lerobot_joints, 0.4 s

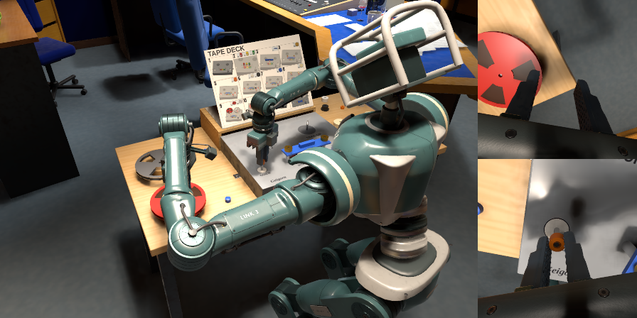R joints 101 3 -95 93 -79 86 78, 382 73 112, 0 0 -100, 19 -98 0, 17. L joints 94 84 -74 115 -81 108 -114, 350 399 179, 0 0 -100, -55 83 0, 41. Torso joints 266. Base. Camera -332 768 838, 62 -52 -59, -65 -76 -2
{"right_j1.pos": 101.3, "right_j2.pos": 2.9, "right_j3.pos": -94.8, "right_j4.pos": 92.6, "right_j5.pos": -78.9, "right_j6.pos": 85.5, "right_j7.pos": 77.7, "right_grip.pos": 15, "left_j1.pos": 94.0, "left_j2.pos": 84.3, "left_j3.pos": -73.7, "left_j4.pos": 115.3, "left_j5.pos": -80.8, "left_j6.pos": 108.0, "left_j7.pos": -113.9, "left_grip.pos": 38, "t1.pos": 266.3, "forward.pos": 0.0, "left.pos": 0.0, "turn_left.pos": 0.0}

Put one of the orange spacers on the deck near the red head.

{"right_j1.pos": 99.1, "right_j2.pos": 2.8, "right_j3.pos": -96.9, "right_j4.pos": 93.0, "right_j5.pos": -81.3, "right_j6.pos": 83.3, "right_j7.pos": 78.1, "right_grip.pos": 0, "left_j1.pos": 94.0, "left_j2.pos": 84.3, "left_j3.pos": -73.7, "left_j4.pos": 115.3, "left_j5.pos": -80.8, "left_j6.pos": 108.0, "left_j7.pos": -113.9, "left_grip.pos": 38, "t1.pos": 266.4, "forward.pos": 0.0, "left.pos": -0.1, "turn_left.pos": 0.0}
